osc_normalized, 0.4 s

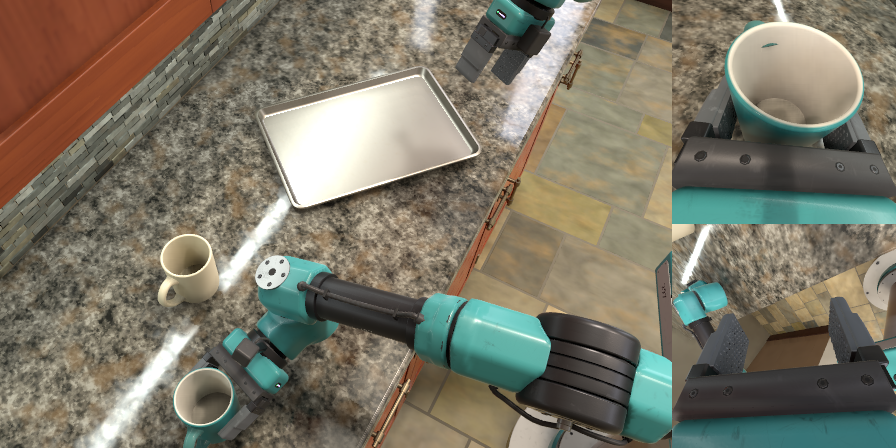R 584 -224 288, 34 33 -88, -63 -61 -47, 79. L 878 292 76, 53 81 -26, 83 -55 0, 78. Camera 654 508 914, 12 -55 -83, -98 -22 0

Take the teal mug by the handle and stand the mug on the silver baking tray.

[0.069, 0.102, -0.008, -0.134, -0.090, 0.386, -0.69, -0.096, -0.163, 0.338, -0.020, 0.030, -0.602, -0.44]
